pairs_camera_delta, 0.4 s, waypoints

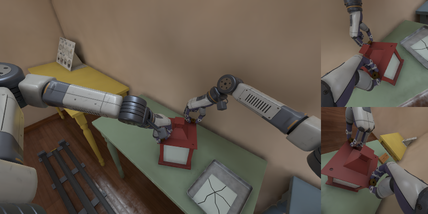R 153 61 639, 1 78 62, -93 -22 30, 16, tips 14 32 124, 24 63 125, 6 62 124, -10 40 64, -21 39 57. L 4 126 559, -1 79 62, -71 43 -56, 17, tips 16 -32 124, 23 -65 125, 6 -63 125, -10 -40 64, -21 -39 58. Base. Camera 1414, 0 -78 -62

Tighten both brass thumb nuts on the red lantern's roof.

R: rotation rx=+0.4 ry=+26.1 rz=+21.8 grip=-15 thumb thumb_x=+3 thumb_y=+16 thumb_z=-5 index index_x=-2 index_y=-11 index_z=-3 middle middle_x=+0 middle_y=-7 middle_z=-2 ring ring_x=+0 ring_y=+0 ring_z=-4 little little_x=+1 little_y=+1 little_z=-3 | L: position x=+2 y=-1 z=+2 rotation rx=+0.1 ry=+27.6 rz=+21.3 grip=-15 thumb thumb_x=+0 thumb_y=-15 thumb_z=-5 index index_x=-1 index_y=+8 index_z=-2 middle middle_x=+0 middle_y=+8 middle_z=-3 ring ring_x=+0 ring_y=+0 ring_z=-4 little little_x=+1 little_y=-1 little_z=-3 | base forward=+0 left=+0 turn_left=+0.0
